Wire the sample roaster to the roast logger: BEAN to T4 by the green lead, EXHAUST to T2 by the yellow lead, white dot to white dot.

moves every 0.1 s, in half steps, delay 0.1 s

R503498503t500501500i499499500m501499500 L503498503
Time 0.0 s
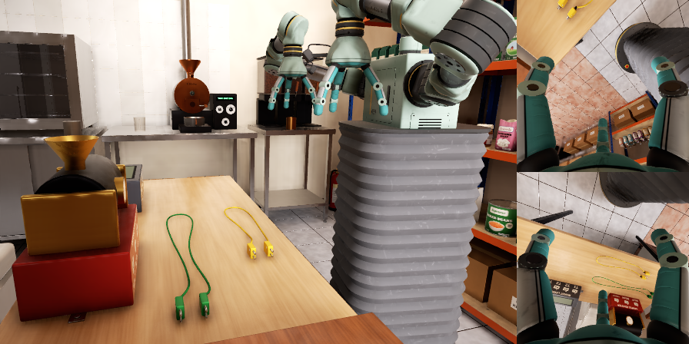C513 R526509534500600500511500401142t500418647i571541647m429541647e519469601 L547507444500600500490500599142t500582647i571459647m429459647e583477391

Rt500503500i494497501m506497501
Rt500521506i485491504m522488506
Rt500532507i484491504m522488505 L501496502
Rt500532506i485491503m522487504
R501498502t500532502i489494501m522487501
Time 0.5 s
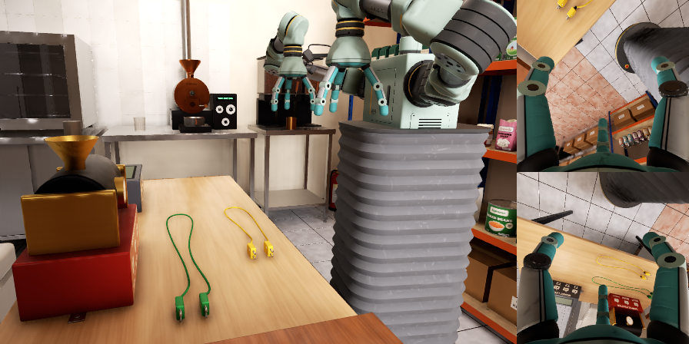C513 R526509534500600500511500401115t500436652i559534650m445532651e519469601 L547508444500600500490500599142t500582647i571459647m429459647e583477391

Rt500532498i492495500m521487499
Rt500532495i493496499m521488498
Rt500528492i494496498m519489497
Ri494497498m517490497
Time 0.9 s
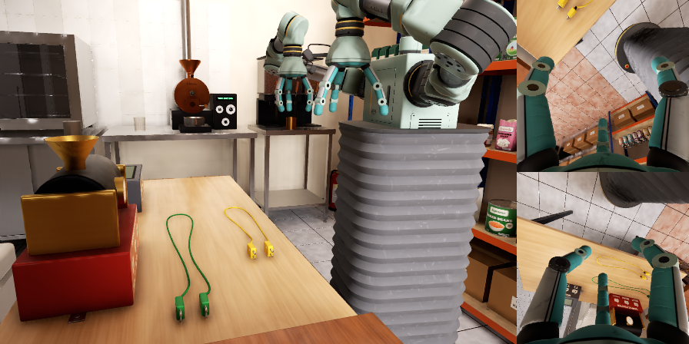C513 R526509534500600500511500401059t500476652i547527651m470517652e519469601 L547507444500600500489500599142t500582647i571459647m429459647e583477391

Ri494497498m516491496
Ri494497497m515492495
hold
hold
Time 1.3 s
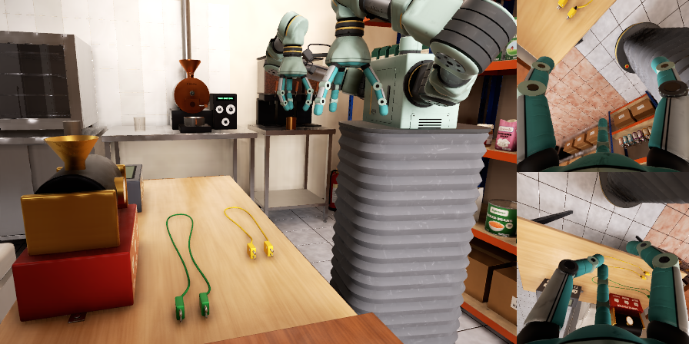C513 R526509534500600500511500401028t500493646i540523648m489507648e519469601 L547507444500600500489500599142t500582647i571459647m429459647e583477391

Rm503498499
hold
hold
R505496505
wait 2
R503496503
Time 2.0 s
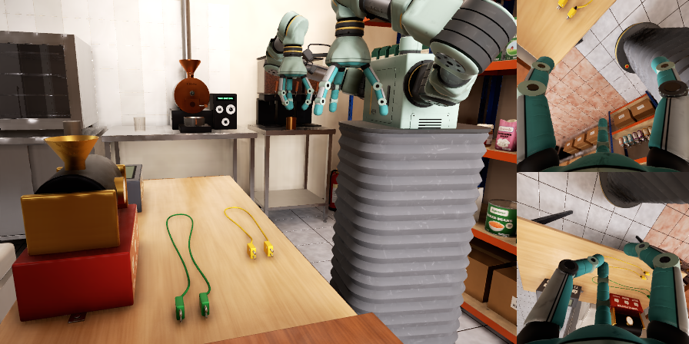C513 R526509534500600500511500401023t500493646i537522646m493505646e519469601 L547507444500600500489500599142t500582647i571459647m429459647e583477391

hold
hold
B501502501
B504510506
B509521512
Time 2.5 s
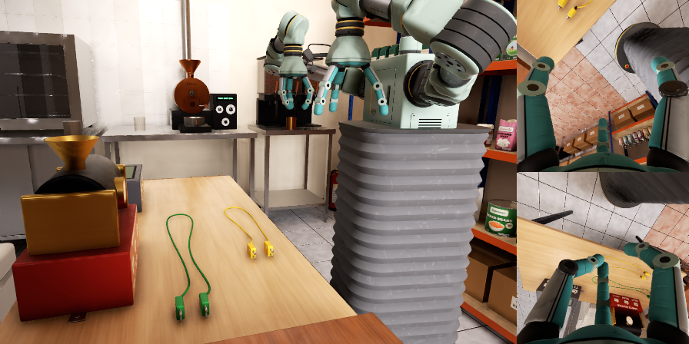C513 R526508534500600500511500401023t500493646i537522646m493505646e519469601 L547507444500600500489500599142t500582647i571459647m429459647e583477391

B513533519
B517544524
B520553529
B523559533
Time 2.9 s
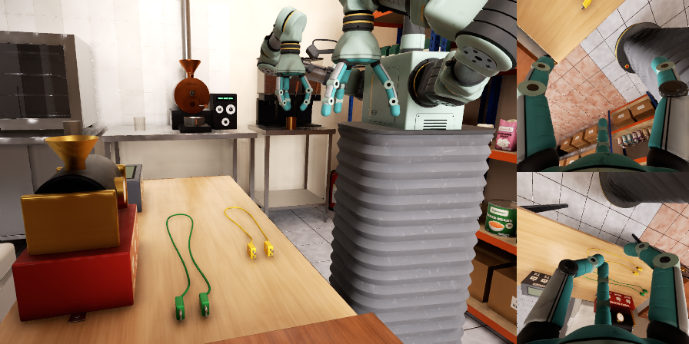C513 R522509515500600500517500401023t500493646i537522646m493505646e512469584 L548507426500600500484500599142t500582647i571459647m429459647e586477377

B524562535
B524564536
B523563535
B522560534
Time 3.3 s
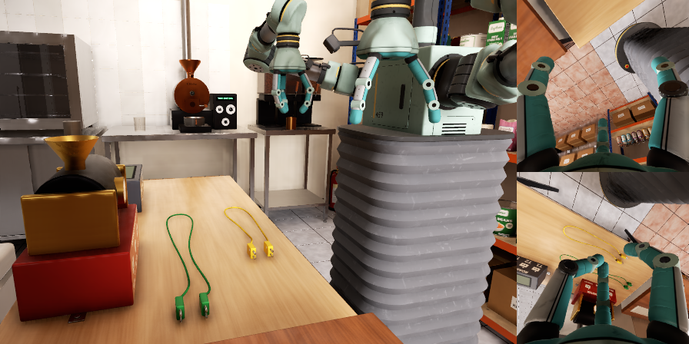C513 R517509478500600500526500403023t500493646i537522646m493505646e501469548 L552508392500600500474500597142t500582647i571459647m429459647e594477349

B521555531
B518547527
B515538522
B510526515
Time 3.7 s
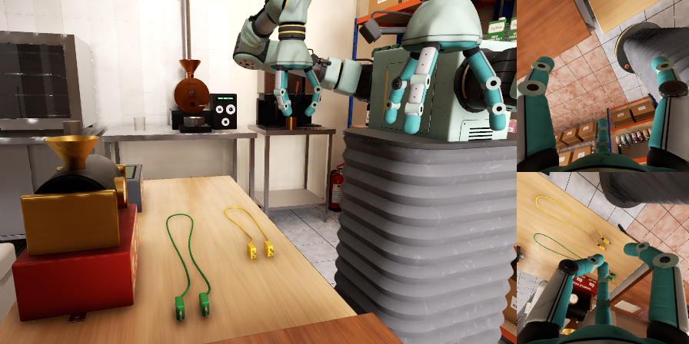C513 R517509447500600501534501406023t500493646i537522646m493505646e495469515 L559508364500600501466499594142t500582647i571459647m429459647e604477325

B506515508
hold
hold
hold
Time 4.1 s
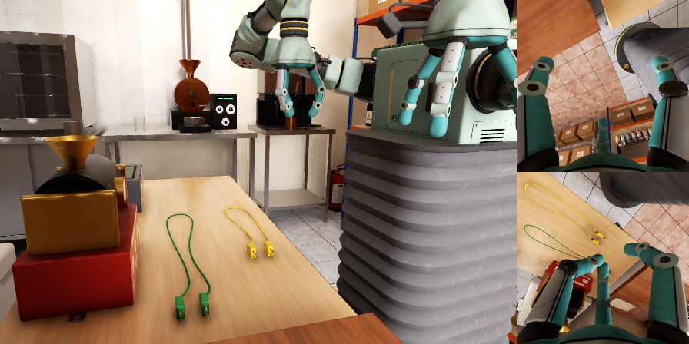C513 R517508440500600500536500407023t500493646i537522646m493505646e493469504 L561507359500600500464500593142t500582647i571459647m429459647e607477317

hold
hold
hold
hold
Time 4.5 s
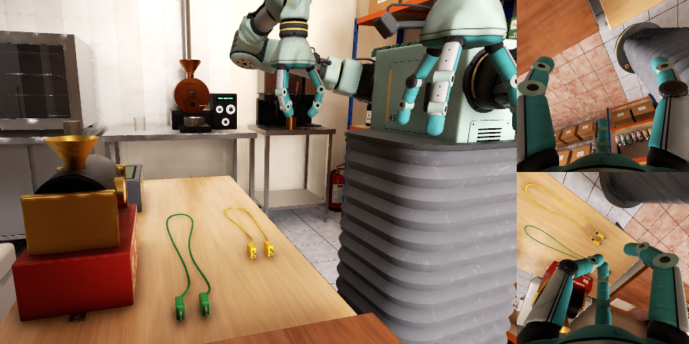C513 R517509441500600500536500407023t500493646i537522646m493505646e493469503 L560507359500600500465500593142t500582647i571459647m429459647e608477317

hold
hold
hold
hold
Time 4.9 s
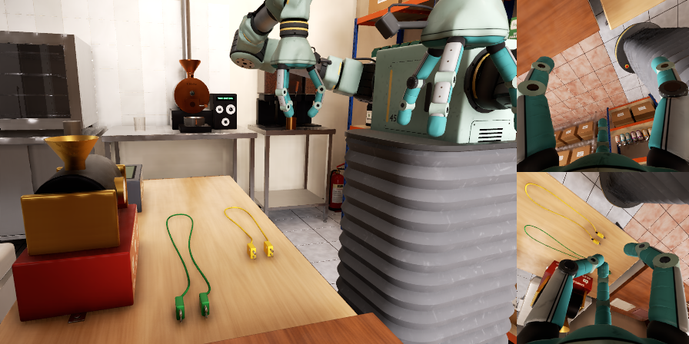C513 R517508441500600500536500407023t500493646i537522646m493505646e493469503 L560507359500600500464500593142t500582647i571459647m429459647e608477317

hold
hold
R497500498500486500500
R490502494503468499500
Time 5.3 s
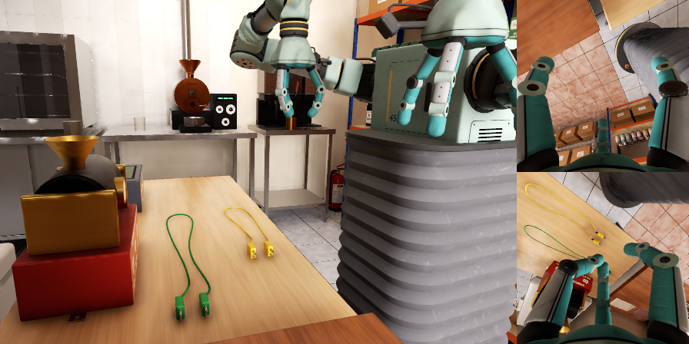C513 R517509440500600500536500407023t500493646i537522646m493505646e493469503 L560507359500600500465500593142t500582647i571459647m429459647e608477317

R479504484504448497500
R471506474505432498500
R465510464505422498500
R462512461507418499500
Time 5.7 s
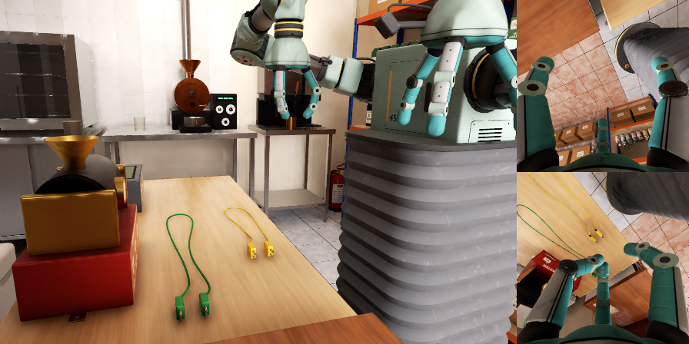C513 R514510437501600502559501420023t500493646i537522646m493505646e494467502 L560507359500600500465500593142t500582647i571459647m429459647e608477317

R463512459506418501500
R463512459506418501500
R466512458505416503500
R467512456506416506500
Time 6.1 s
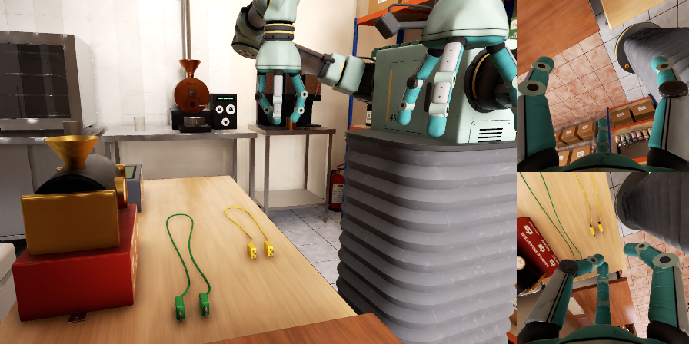C513 R508512431499600506588504452023t500493646i537522646m493505646e495463496 L560507359500600500464500593142t500582647i571459647m429459647e608477317

R469512457506416506500
R470512456505416507500
R473514455504416509500
R473514455503416511500
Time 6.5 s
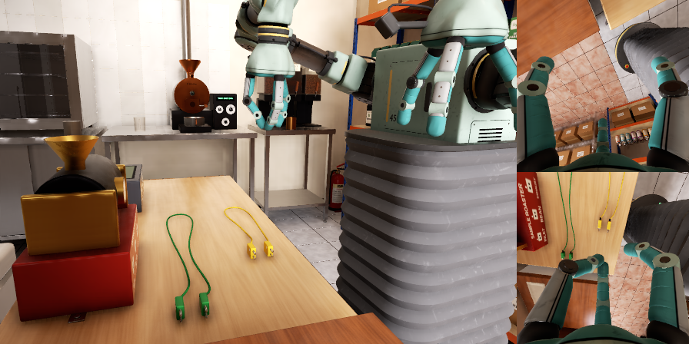C513 R503514423493599508600507496023t500493646i537522646m493505646e498460490 L560507359500600500465500593142t500582647i571459647m429459647e608477317

R474512453503416511500
R473512455502418513500
R475512454500418512500
R475514454498418512500
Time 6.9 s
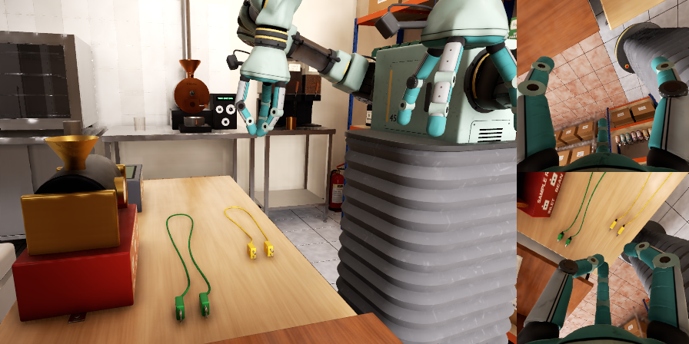C513 R498516416485599505591512539023t500493646i537522646m493505646e500458484 L560507359500600500465500593142t500582647i571459647m429459647e608477317

R478514453495416513500
R478514453494416515500
R478514453492416514500
R478514453490416513500
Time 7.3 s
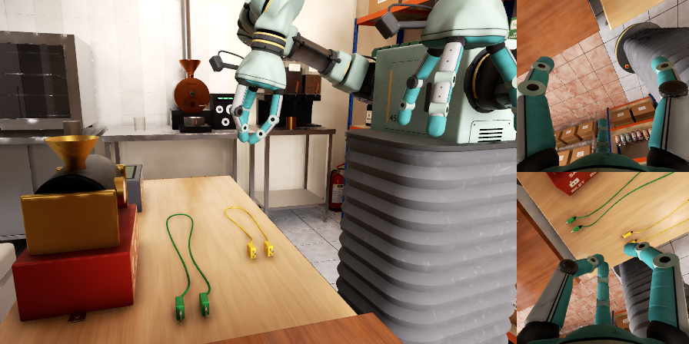C513 R494519408478597494564519574023t500493646i537522646m493505646e500459482 L560507359500600500465500593142t500582647i571459647m429459647e608477317

R478514453489416512500
R478514453487416511500
R478514453485416510500
R479514452482416508500e480558512
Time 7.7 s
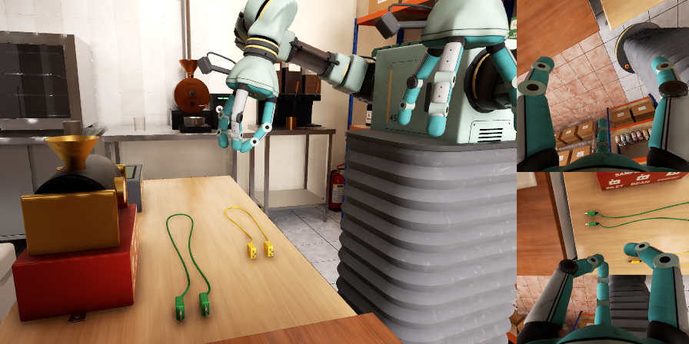C513 R490521399478595479524526593023t500493646i537522646m493505646e498463482 L560507359500600500465500594142t500582647i571459647m429459647e608477317

R481514453481416505500e480566507
R479514452479416504500e483566506
R479514452480416503500e489564496
R479514452478416502500
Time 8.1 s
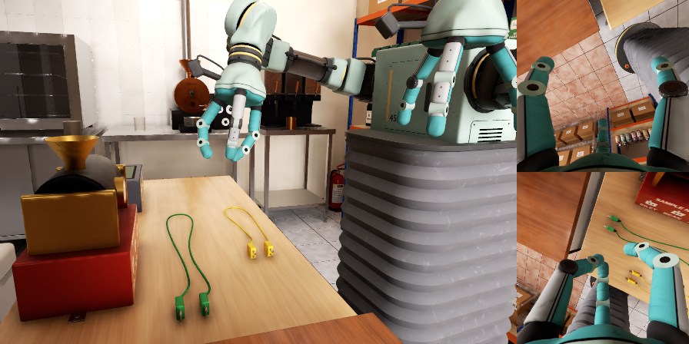C513 R487524391489592462481535592023t500493646i537522646m493505646e495472484 L560507359500600500465500593142t500582647i571459647m429459647e608477317

R483512453478416499500
R484512459479418497500
R488508468481430496500
R492504477486446497500
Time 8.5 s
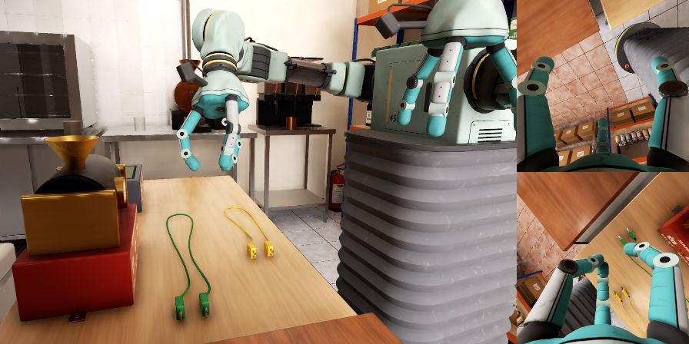C513 R485526383509587452445545571023t500493646i537522646m493505646e495480481 L560507359500600500465500593142t500582647i571459647m429459647e608477317

R497500489492466498500
hold
hold
hold
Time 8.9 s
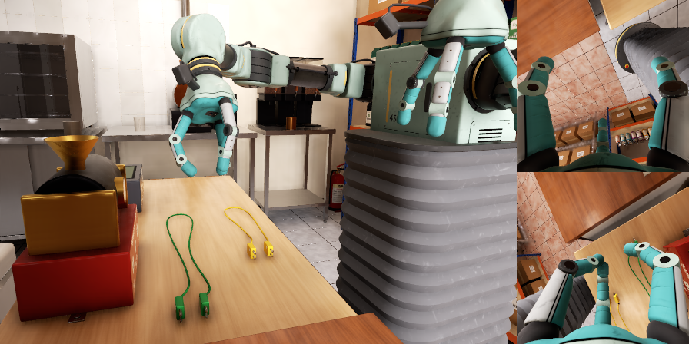C513 R484527381520585451434548557023t500493646i537522646m493505646e496484476 L560507359500600500464500593142t500582647i571459647m429459647e608477317

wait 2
R501500503 L501500503
R501508503e501514494 L503508504e497512501
R503520504e501528494 L503520504e497524501
R503536504e501544494 L503536504e497540501
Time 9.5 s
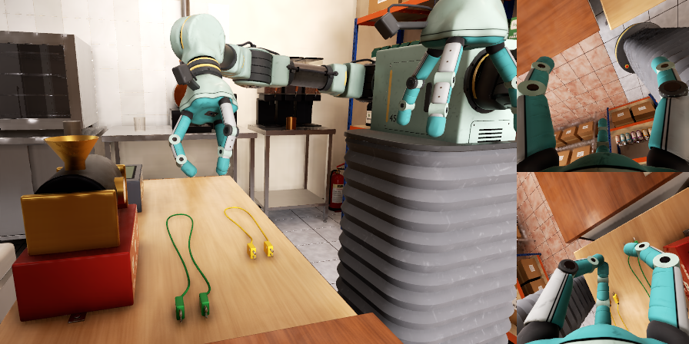C513 R484527381520585451433548557023t500493646i537522646m493505646e496484476 L560508359500600500465500593142t500582647i571459647m429459647e608477317

R503550504e500554496 L501550503e497552501
R503558504e500558496 L501558503e497558501
R501560503e500560496 L501560503e500560500
R503558504e502560497 L503556504e500558500
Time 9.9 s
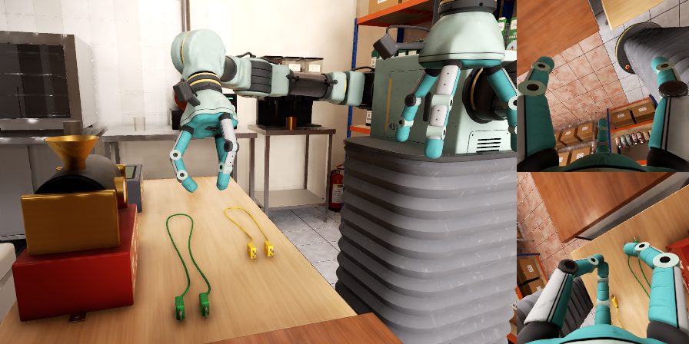C513 R484534381520585451433548557023t500493646i537522646m493505646e496491476 L560515359500600500464500593142t500582647i571459647m429459647e608484317

R503554504e503560495 L503554504e497558501
R503552504e503560495 L502552505e497556501
R503552504e503560495 L502554505e497558501
R503556504e501562494 L500556504e497560501
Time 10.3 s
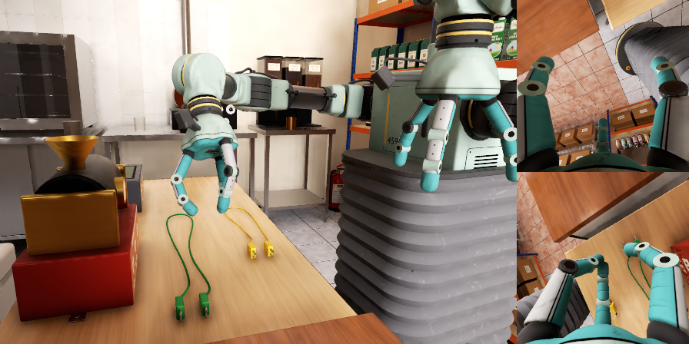C513 R484544381520585451433548557023t500493646i537522646m493505646e496500476 L560524359500600500464500593142t500582647i571459647m429459647e608493316

R503556504e501562494 L501558503e497562501
R503558504e501562494 L501556503e497562501
R501556503e501562494 L503556504e497560501
R501552503e501558494 L503552504e497556501
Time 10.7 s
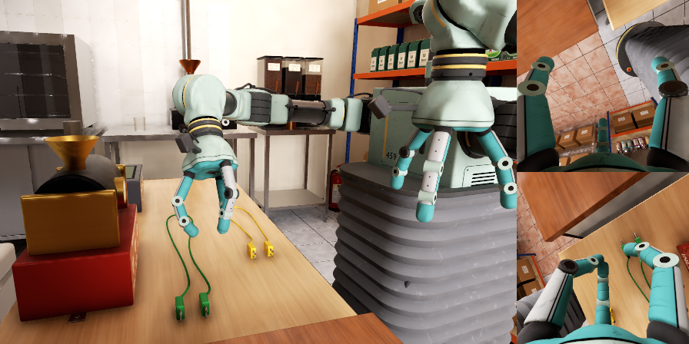C513 R484553381520585451433548557023t500493646i537522646m493505646e496509476 L560533359500600500465500593142t500582647i571459647m429459647e608502316

R501548503e501552494 L503548504e497552501
R503544502e503548495 L501544503e497548501
R503546504e503550495 L501544503e497550501
R503550502e502556497 L501552503e497556501
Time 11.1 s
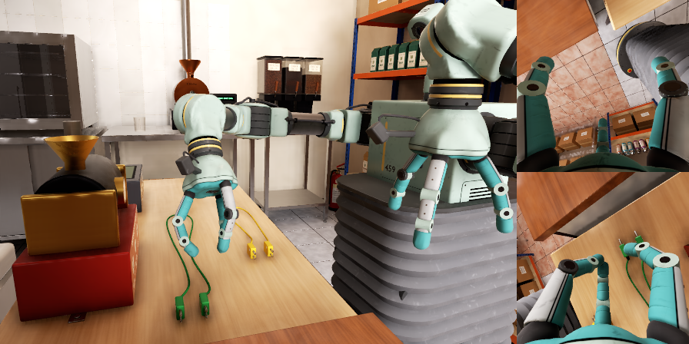C513 R484561381520585451433548557023t500493646i537522646m493505646e496518476 L560542359500600500465500593142t500582647i571459647m429459647e608510316

R503550504e502556497 L501550503e497554501
R503550504e502556497 L501550503e498554499
R503546504e502552497 L501546503e500550500
R501538503e503548495 L503538504e499546502
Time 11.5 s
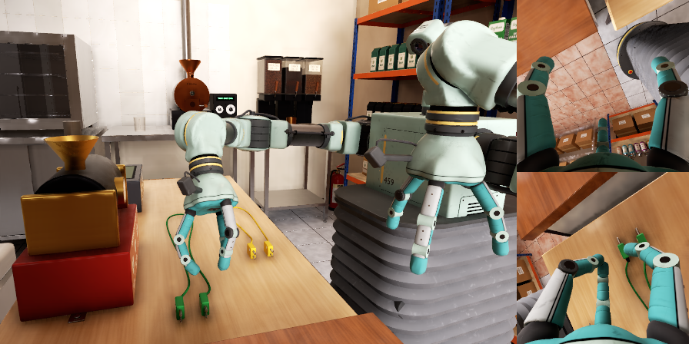C513 R484569381520585451433548557023t500493646i537522646m493505646e496526476 L560550359500600500465500593142t500582647i571459647m429459647e608519316

R501526503 L503526504e496534503
hold
hold
hold
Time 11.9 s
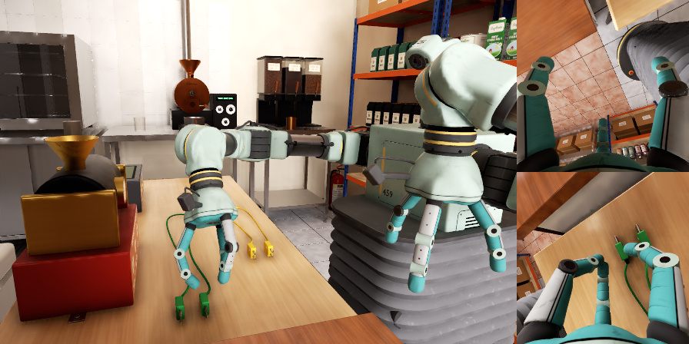C513 R484575381520585451433548557023t500493646i537522646m493505646e496532476 L560555359500600500465500594142t500582647i571459647m429459647e608524317

hold
hold
R499516502498500499500
R495532502
R498542503
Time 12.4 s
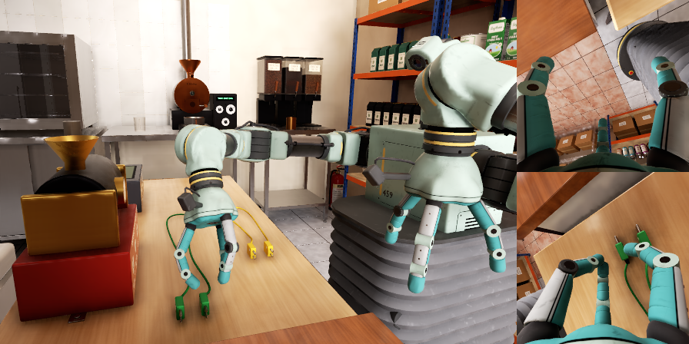C513 R484575381520585451433548557023t500493646i537522646m493505646e496532476 L560555359500600500465500594142t500582647i571459647m429459647e608524317

R503540504
R512524507
R520508509
R528498511
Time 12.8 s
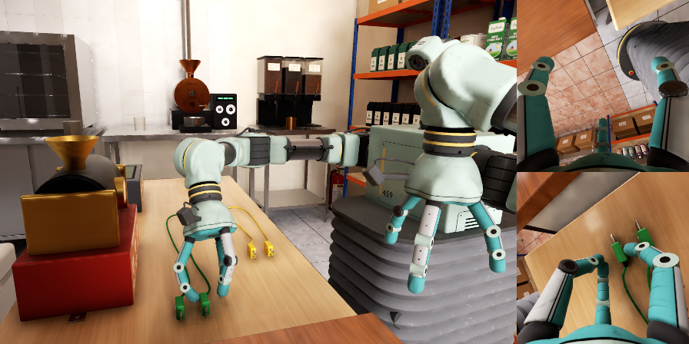C513 R484581381520584450434549556023t500493646i537522646m493505646e496536476 L560555359500600500465500593142t500582647i571459647m429459647e608525317

R532494513
R534494512
R534498512
R534504512
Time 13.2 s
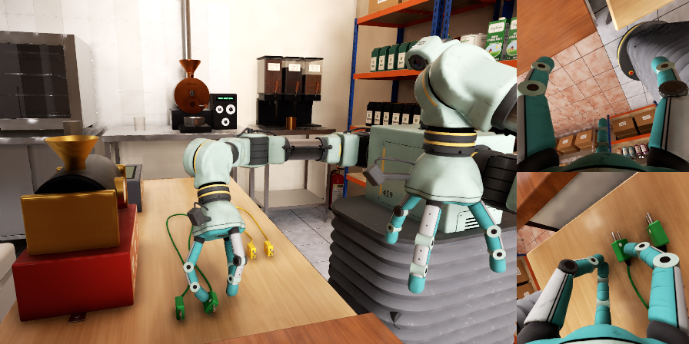C513 R488581382520584450433549556023t500493646i537522646m493505646e495536479 L560555359500600500465500593142t500582647i571459647m429459647e608525317

R530506512i500500501
R520502509
R507494504
R489488499i498502501
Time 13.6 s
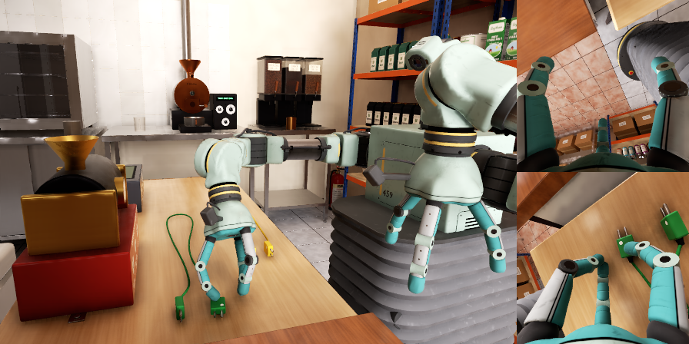C513 R492581383520584450433549556024t500493646i539521647m493505646e494537482 L560555359500600500465500593142t500582647i571459647m429459647e608525317

R476486493i496502501
R470488492i496503500
R472492493i498501499
R481496496i501499499
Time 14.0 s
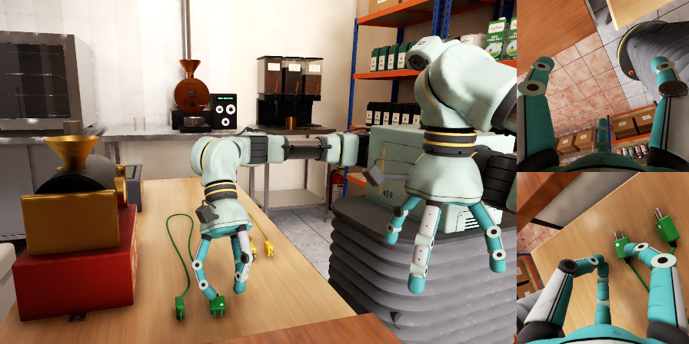C513 R490580382520584450434549556023t500493646i536523648m493505646e494536480 L560555359500600500465500593142t500582647i571459647m429459647e608525317

hold
hold
Ri501499500
hold
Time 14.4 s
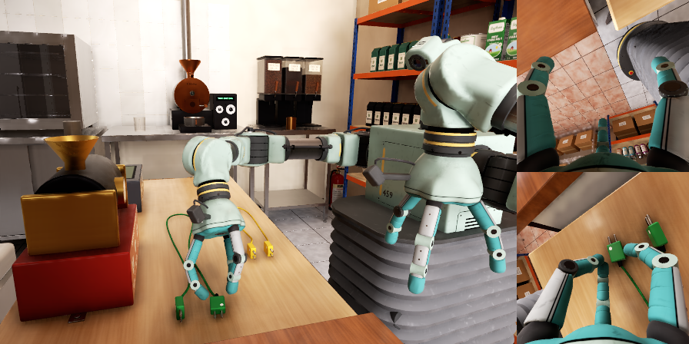C513 R487580382520584450434549556023t500493646i537522647m493505646e495535479 L560555359500600500465500593142t500582647i571459647m429459647e608525317

hold
R504502497503514504500
R507504492505526507500
R506508490509536509500
R506508490509534509500
R506514494506526506500
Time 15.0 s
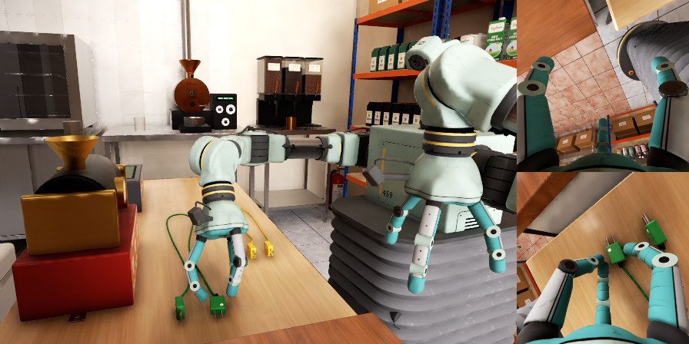C513 R487581381513586451438546564023t500493646i537521647m493505646e495534479 L560555359500600500465500593142t500582647i571459647m429459647e608525317

R504518497503514504500
R503518504
R502514505
hold
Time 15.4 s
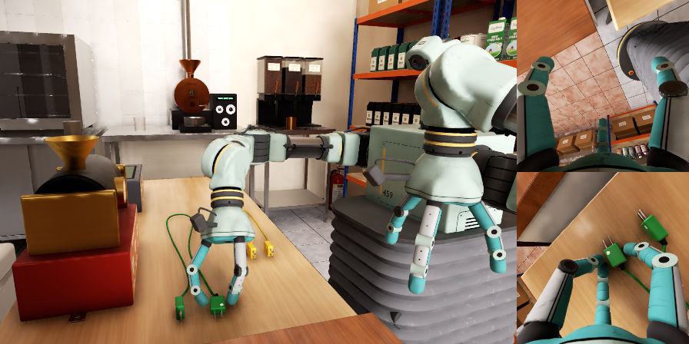C513 R488584379505588452445543572023t500493646i537521647m493505646e495534478 L560555359500600500465500593142t500582647i571459647m429459647e608525317

hold
hold
Rt500503501i496498500m503498500
Ri496497500m504497500
Rt500503500i495497500
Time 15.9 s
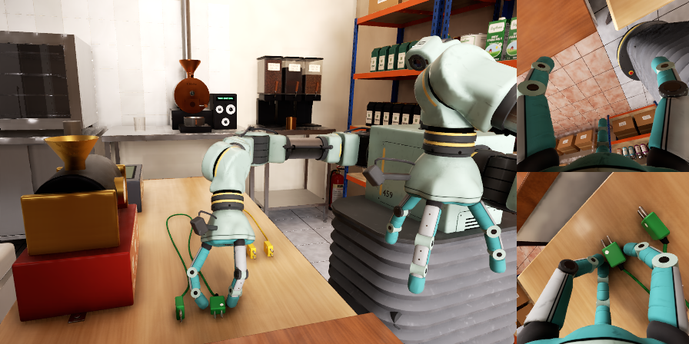C513 R488585380505588452445543572022t500493647i537521647m493505647e495535478 L560555359500600500465500593142t500582647i571459647m429459647e608525317

Ri495497500
Ri495497500
Ri498499500
R502500501t500510495i490494497m512493493
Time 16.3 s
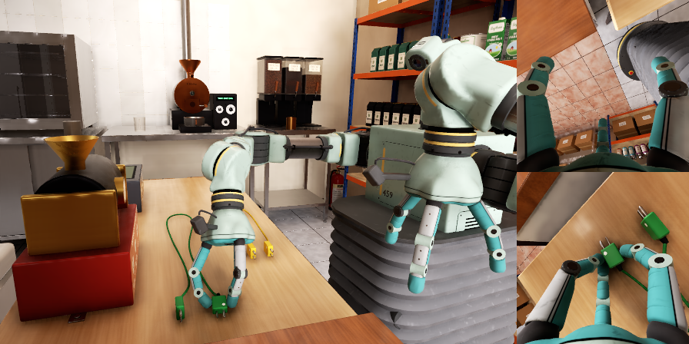C513 R488584380505588452445543572018t500493648i532518647m494504648e495535478 L560555359500600500465500594142t500582647i571459647m429459647e608525317

Rt500518489i480488492m521487484
Rt500524484i472484486m528483476
Rt500521487i477487490m524485480
Rt500516490i482490493m520487485
